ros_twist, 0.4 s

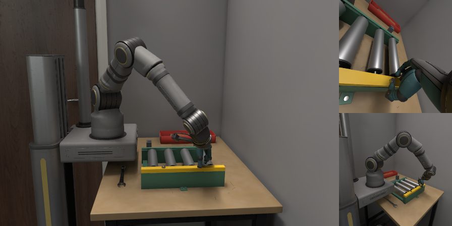R 418 -193 76, 1 0 -100, 58 82 1, 15, tips 14 20 91, 14 58 92, 6 37 62. Base. Camera 203 -1097 465, 10 97 -21, 100 -10 1

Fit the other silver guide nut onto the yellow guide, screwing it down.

twist: {linear: {x: -0.004, y: 0.002, z: -0.001}, angular: {x: 0.00, y: 0.00, z: 2.04}}
gripper: {position: 0.015}
thumb: {thumb_x: 0.000, thumb_y: 0.000, thumb_z: 0.000}
index: {index_x: 0.000, index_y: 0.000, index_z: 0.000}
middle: {middle_x: 0.000, middle_y: 0.000, middle_z: 0.000}
cmd_vel: {linear: {x: 0.000, y: 0.000}, angular: {z: 0.000}}
